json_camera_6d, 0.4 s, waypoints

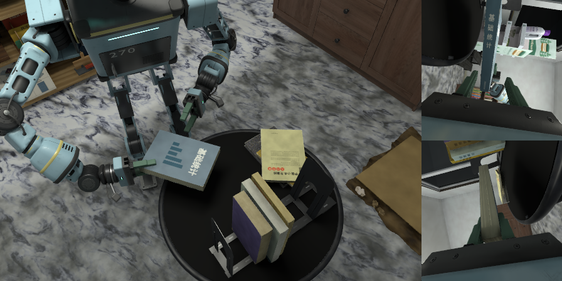R -193 85 1175, 97 -18 13, 1 61 79, 29. L -90 -61 1262, -36 81 -47, -14 -55 -83, 60. Base. Camera 1100, -3 -60 -80
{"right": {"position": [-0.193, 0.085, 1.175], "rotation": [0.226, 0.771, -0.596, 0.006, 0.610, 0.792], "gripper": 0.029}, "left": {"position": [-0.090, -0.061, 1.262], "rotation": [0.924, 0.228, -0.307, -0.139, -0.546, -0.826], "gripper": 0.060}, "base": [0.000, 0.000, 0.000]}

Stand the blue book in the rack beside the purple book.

{"right": {"position": [-0.194, 0.072, 1.159], "rotation": [0.435, 0.707, -0.558, 0.042, 0.603, 0.796], "gripper": 0.000}, "left": {"position": [-0.094, -0.064, 1.265], "rotation": [0.941, 0.248, -0.230, -0.038, -0.597, -0.801], "gripper": 0.060}, "base": [0.000, 0.000, 0.000]}
